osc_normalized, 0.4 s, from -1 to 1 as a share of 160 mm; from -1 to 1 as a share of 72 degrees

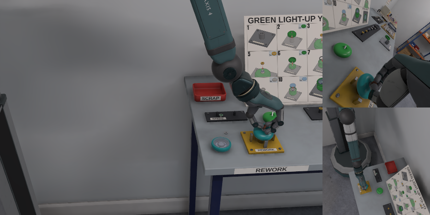R 674 -82 56, 6 -1 -100, 99 -15 6, 1, tips 17 36 109, 19 54 108, 4 50 122. Camera 263 -808 627, 14 83 -53, 98 -17 -2

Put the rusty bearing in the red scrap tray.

[0.000, 0.000, 0.000, 0.000, 0.000, 0.000, 1.00, 0.000, 0.000, 0.000, 0.000, 0.000, 0.000, 0.008, -0.032, -0.018]
